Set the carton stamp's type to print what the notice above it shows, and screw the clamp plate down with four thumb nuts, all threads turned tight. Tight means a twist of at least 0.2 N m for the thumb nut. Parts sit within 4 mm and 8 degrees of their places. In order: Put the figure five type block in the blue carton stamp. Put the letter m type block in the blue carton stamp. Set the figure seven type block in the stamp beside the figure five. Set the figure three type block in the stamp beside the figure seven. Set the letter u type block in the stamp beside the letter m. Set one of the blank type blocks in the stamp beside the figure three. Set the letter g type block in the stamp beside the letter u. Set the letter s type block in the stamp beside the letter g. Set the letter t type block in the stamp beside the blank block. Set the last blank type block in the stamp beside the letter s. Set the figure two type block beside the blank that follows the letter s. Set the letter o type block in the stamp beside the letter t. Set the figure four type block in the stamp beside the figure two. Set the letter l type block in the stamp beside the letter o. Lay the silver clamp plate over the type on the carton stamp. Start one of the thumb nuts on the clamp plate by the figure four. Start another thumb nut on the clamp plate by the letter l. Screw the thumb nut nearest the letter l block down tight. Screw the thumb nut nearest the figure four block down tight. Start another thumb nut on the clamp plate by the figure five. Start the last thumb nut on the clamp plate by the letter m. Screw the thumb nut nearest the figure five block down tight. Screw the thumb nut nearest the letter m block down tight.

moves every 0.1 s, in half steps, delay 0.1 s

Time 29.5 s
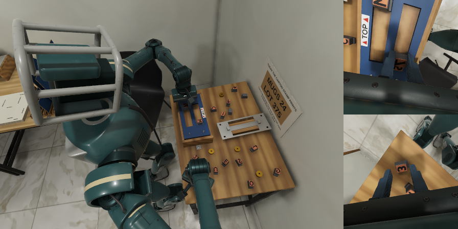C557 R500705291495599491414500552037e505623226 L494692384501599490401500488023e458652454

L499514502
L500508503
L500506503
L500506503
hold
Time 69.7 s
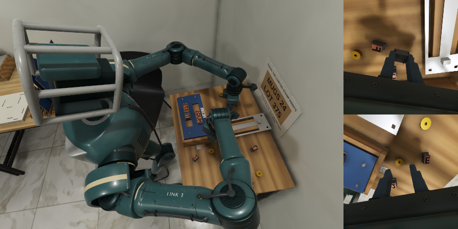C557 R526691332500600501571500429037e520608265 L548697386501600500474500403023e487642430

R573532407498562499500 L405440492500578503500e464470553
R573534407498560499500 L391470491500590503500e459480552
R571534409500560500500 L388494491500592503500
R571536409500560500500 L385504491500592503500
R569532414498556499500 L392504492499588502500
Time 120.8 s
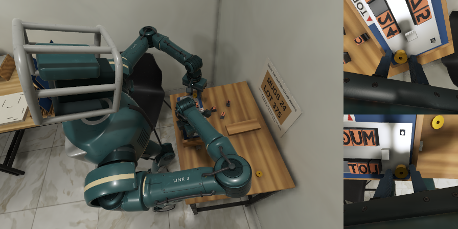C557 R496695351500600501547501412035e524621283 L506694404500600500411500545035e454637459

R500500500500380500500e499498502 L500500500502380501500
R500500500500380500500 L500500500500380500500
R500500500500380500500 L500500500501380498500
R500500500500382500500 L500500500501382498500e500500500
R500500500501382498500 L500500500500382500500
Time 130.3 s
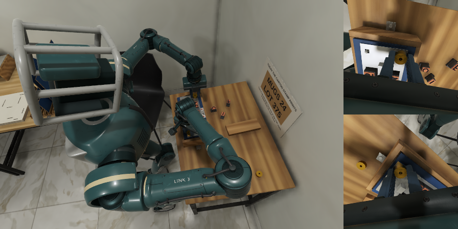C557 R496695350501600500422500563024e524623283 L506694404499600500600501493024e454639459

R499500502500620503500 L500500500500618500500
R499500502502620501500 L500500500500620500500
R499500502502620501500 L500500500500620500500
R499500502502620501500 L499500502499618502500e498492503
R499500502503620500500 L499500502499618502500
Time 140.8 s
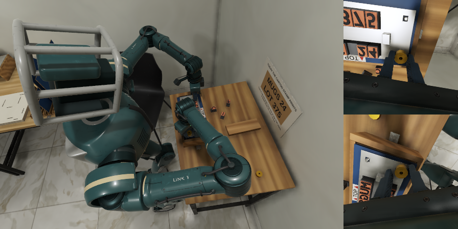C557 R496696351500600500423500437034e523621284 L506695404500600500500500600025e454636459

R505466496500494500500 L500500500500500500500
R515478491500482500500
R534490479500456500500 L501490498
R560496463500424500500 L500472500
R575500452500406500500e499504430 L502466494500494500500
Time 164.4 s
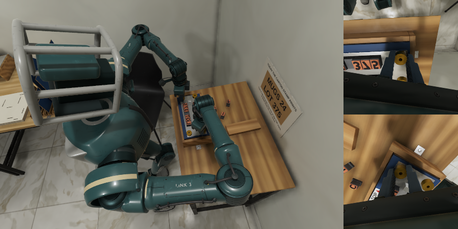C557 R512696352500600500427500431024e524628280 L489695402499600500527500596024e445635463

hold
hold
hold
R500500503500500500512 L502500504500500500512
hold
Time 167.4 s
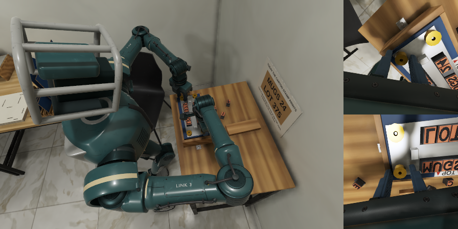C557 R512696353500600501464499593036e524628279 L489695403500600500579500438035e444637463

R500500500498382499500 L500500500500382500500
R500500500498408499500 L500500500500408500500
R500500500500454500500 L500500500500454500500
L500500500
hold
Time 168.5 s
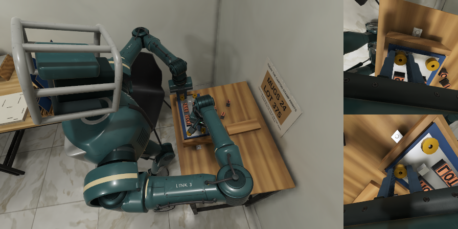C557 R513696353500600500409500542025e524629279 L489695403499600500599501510024e444639463

hold
R500500500500528500500 L500500500500528500500e502492501
R500500500500576500500e500496500 L500500500500576500500
R500500500500608500500 L500500500500608500500
R499500502500618500500 L500500500500618500500
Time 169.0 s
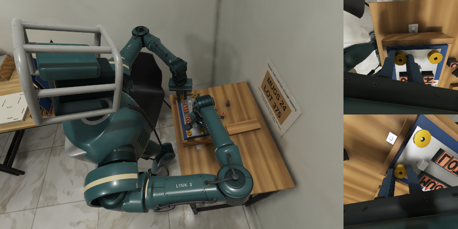C557 R513696353500600500431500572024e524629279 L489695403499600500596501473024e444637463

R499500502502618501500 L497500500500618500500
R499500502502618501500 L497500500499620502500
R499500502502620501500e500496497 L496500502499620502500
R498500503502620501500 L498500503499620502500e499494502
R498500503502620501500 L496500505500618500500
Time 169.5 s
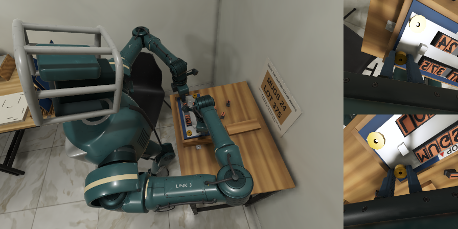C557 R513696352500600500535500594024e524628279 L489695402500600500518500402024e444638463

R498500503502620501500 L496500505500618500500
R500500503500618500500 L496500505502618501500
R500500503500620500500 L497500508502620501500
R500500503502620501500 L497500508502620501500e499492502
R500500503502618501500 L497500508502618501500e499492502
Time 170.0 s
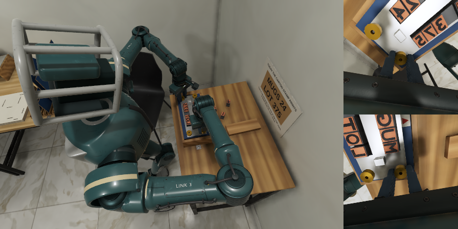C557 R512696352500600500600500509024e524628279 L489695402500600499419499441024e444637463

R500500503502620501500 L498500509502620501500e499494502
R500500503502620501500 L498500509502620501500e498494503
R500500503502620501500 L500500510500618500500e497496500
R500500503502620501500 L501500508501618498500e496500502
R500500503502620501500 L501500508501618498500
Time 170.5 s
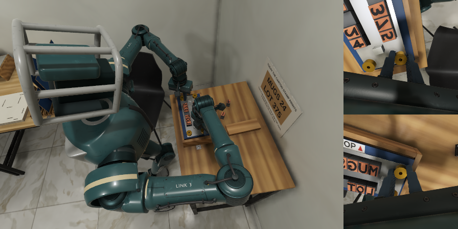C557 R512696352500600500551500414024e524628279 L489695402499600499412500548024e444636463

R500500503502620501500 L501500508501620498500
R500500503502618501500 L502500507501618498500e499492502
R500500503502618501500 L502500507500618500500
R500500503502620501500 L502500507498620499500
R500500503502620501500e500494500 L504500505498618499500
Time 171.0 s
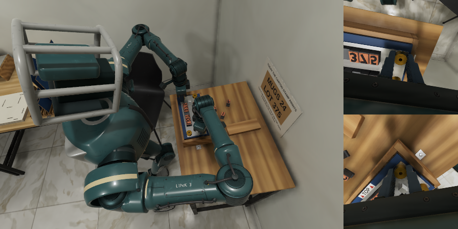C557 R512696353500600500445500416024e524629279 L489695402498600500505500600024e445635463

R500500503502594501500 L504500505498592499500
R500500503500544500500 L504500505500544500500
R500500503500512500500 L502500504500512500500
hold
hold
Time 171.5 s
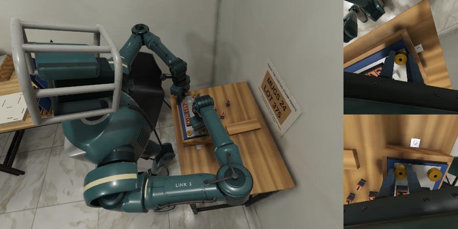C557 R512696353500600500410500457024e524628280 L489695402499600500556500583024e445635463

R500500503500498500512 L502500504500498500512
hold
hold
hold
R500500497500472500500 L501500498500472500500
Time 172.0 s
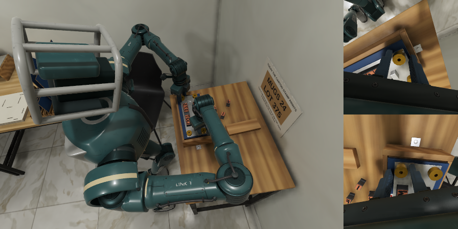C557 R512696353500600500410500457036e524628280 L489695403499600500555500583036e444635463

R501500498500426500500 L501500498500424500500
R500500500500394500500 L500500500501392498500
R500500500500382500500 L499500502503382500500e499500502
R500500500500380500500 L500500500502382501500
R500500500501380498500 L501500498500382500500
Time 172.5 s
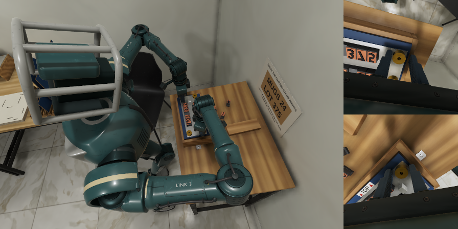C557 R512696353500600500470500405036e524628279 L489695403499600500477500597036e444635463

R500500500501380498500 L500500500500380500500
R498500499498382499500 L499500502500380500500e497496500
R500500500498382499500 L500500500503380500500
R500500500500380500500 L500500500503382500500
R500500500500380500500e500496500 L500500500500382500500
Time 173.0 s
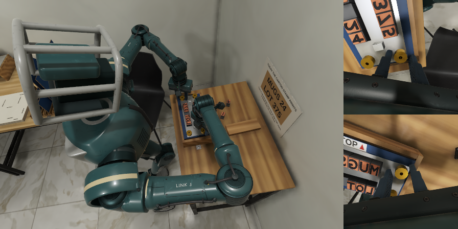C557 R512696353500600500573500431036e524629279 L489695403499600500402499522036e444635463

R500502500501382498500 L500500500500380500500
R500500500501380498500 L500502500502380501500
R500500500498380499500 L500502500502382501500
R500500500498382499500 L500500500500382500500e501496498
R500500500500380500500 L500500500501380498500
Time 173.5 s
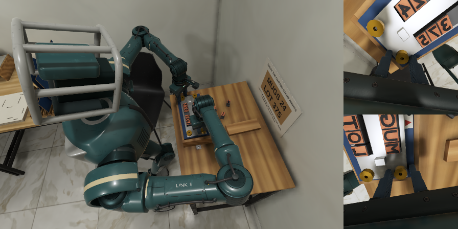C557 R512696353500600500593500536036e524629279 L489695403499600500438499422036e444637463

R500500500500380500500 L500498500501380498500
R500500500500380500500e500496500 L500500500500380500500
R500500500500380500500 L500500500500380500500
R500500500501380498500 L500500500500380500500
R500500500500382497500 L500500500500382500500
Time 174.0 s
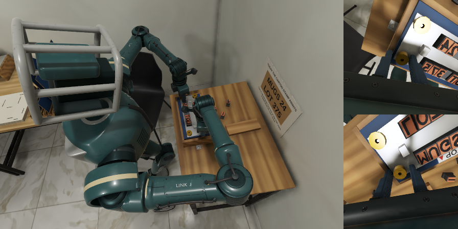C557 R512696353500600501508500600036e524629279 L489695403500600500544500410036e444637463

R500500500498382499500 L500500500502380501500
R500500500498380499500 L500500500502380501500e502500501
R500500500500380500500 L500500500501380498500
R500500500500408500500e500496500 L500500500501408498500
R500500500500456500500 L498500499500456500500
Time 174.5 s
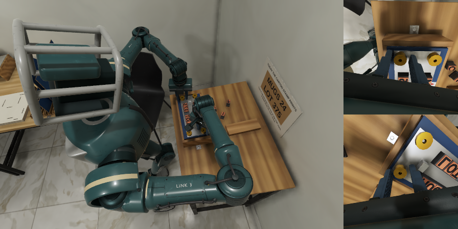C557 R512696353500600501415500552036e524629279 L489695403500600500600500499036e444638463

L500500500
hold
R500500500500500500500 L500500500500500500500
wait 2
R500500500500500500480 L500500500500500500480
hold
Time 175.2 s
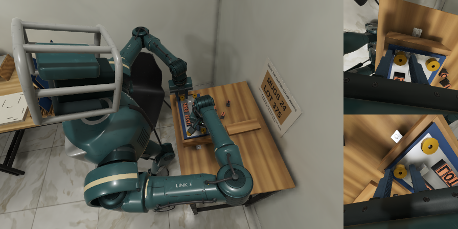C557 R512696353500600501410500543035e524629279 L489695403499600500600501510034e444638463

hold
hold
R500500500500526500500 L500500500500526500500
R500500500500570500500 L500500500500572500500
R500500500500602500500 L500500500500602500500
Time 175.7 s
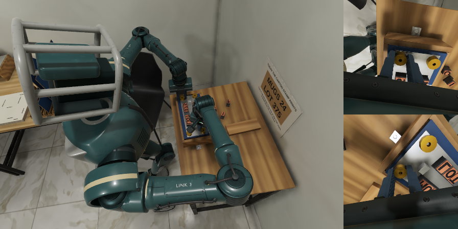C557 R513696353500600500417500556024e524629279 L489695403500600500600500495024e444638463

R499500502502612501500 L500500500499612502500
R499500502502614501500e499496502 L497500500499614502500e499494502
R499500502502614501500 L497500500499614502500
R499500502502614501500 L496500502500614500500
R498500503502614501500 L498500503500614500500
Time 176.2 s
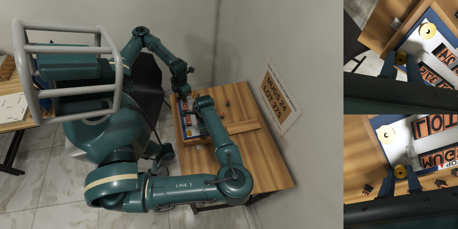C557 R513696352500600500507500600024e524628279 L489695402500600500545500411024e444638463

R498500503502614501500 L498500503499614502500e499492502
R498500503502612501500 L496500505499612502500
R499500504502614501500 L496500505500612500500
R500500503502614501500 L497498508502612501500
R500500503502614501500e500496500 L497498508502614501500
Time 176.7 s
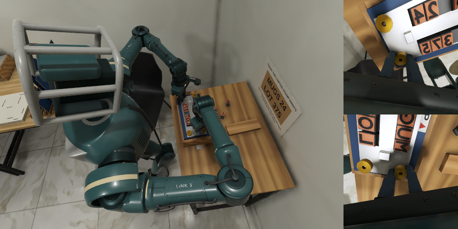C557 R512696352500600500591500542024e524629279 L489695402500600499443499418024e444637463

R500500503502614501500 L497498508502614501500
R500500503502614501500 L498498509502614501500
R500500503502614501500 L498498509502612501500
R500500503502614501500 L498498509502612501500
R500500503502614501500e498498503 L500498510500612500500e496490502
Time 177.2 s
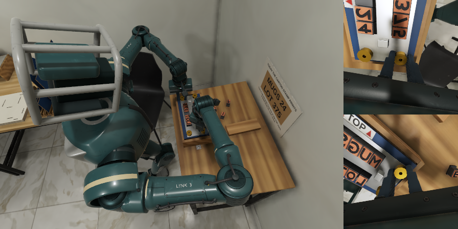C557 R512696352500600500581500441024e524629279 L489695402499600499401499510024e444637463

R500500503502616501500 L501498508500614500500e499492502
R499498502500616503500 L501498508501612498500
R500498503502616501500 L501498508501612498500
R500500503500614500500 L504498508501612498500e498492503
R498500503502614501500 L502498507500614497500e496490502
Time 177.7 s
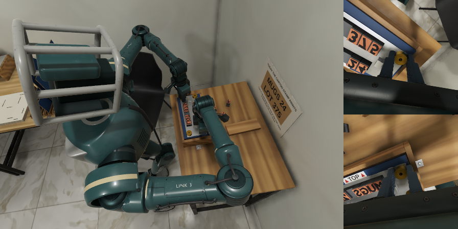C557 R513696352501600500487500401026e524628279 L489695402499600499460500592025e444636463

R498500503502614501500 L501498506500616500500
R500500503502590501500 L498500506500590500500
R502500501500544500500 L501500506500544500500
hold
L501500506
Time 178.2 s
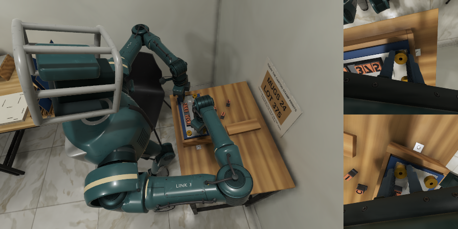C557 R512696353500600500425500434025e524629279 L489695402499600499531501595024e444635463

hold
R500500503500502500510 L501500506503500500510
hold
hold
hold
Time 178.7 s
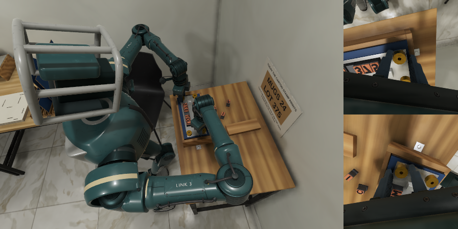C557 R512696353500600500424500435035e524629280 L489695403499600500531500595034e445635463

R501486498 L499486502
R502462497 L498462503
R511446489500500500536 L488450519500490500536
R531446473 L473452545498474499500
R549460460 L459466569498460499500
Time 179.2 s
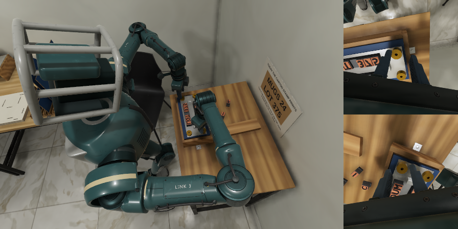C557 R514688351500600500424500435041e524625278 L487687406499600500526500597042e442633464

R558480451 L451484586500452500500
R553496455 L454496578502456501500
R537502468e496498469 L468500554502470501500
R521502483e497492488 L483502528500484500500
Re499498494 L493502512
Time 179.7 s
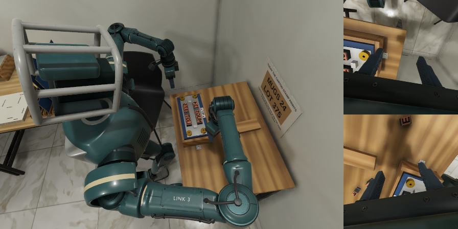C557 R527684341500600500424500435071e523623266 L477684424500600500491500600070e415631466

hold
R500500500
L501500498
hold
hold
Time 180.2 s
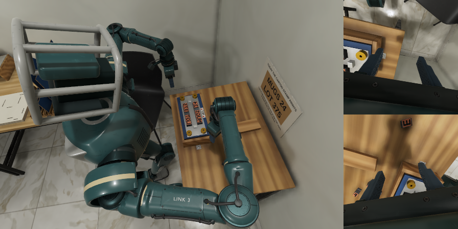C557 R527684340500600500424500435071e523623266 L476684425500600500490500599070e413631466

hold
hold
hold
hold
hold
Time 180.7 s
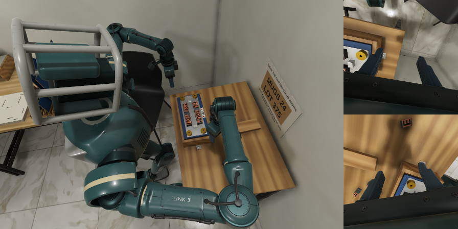C557 R527684340500600500424500435071e523623266 L476684425500600500490500599070e413631466

hold
hold
hold
hold
hold
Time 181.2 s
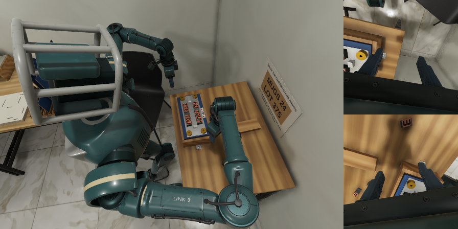C557 R527684340500600500424500435071e523623266 L476684425500600500490500599070e413631466

done
